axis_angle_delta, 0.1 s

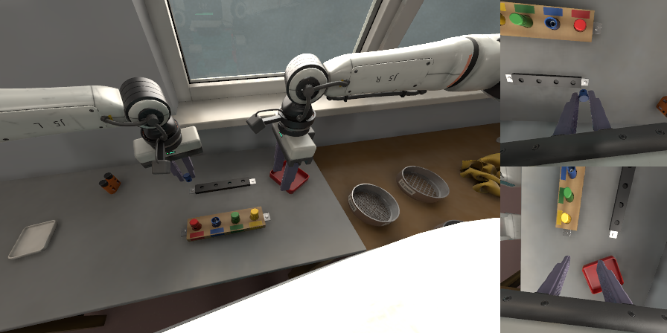R 386 -191 121, 0 1 -100, 99 -11 0, 56. L 489 66 102, 21 2 -98, -10 100 0, 21. Base. Camera 144 -23 494, 62 -19 -76, -30 -95 0

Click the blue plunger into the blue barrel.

right position: 0.4 -0.9 -0.7; rotation: -0.95 -0.30 -0.06 0.4
left position: -4.1 -1.6 -0.1; rotation: 0.04 0.13 -0.99 3.5; gripper: 1.0
base: 0.0 0.0 0.0
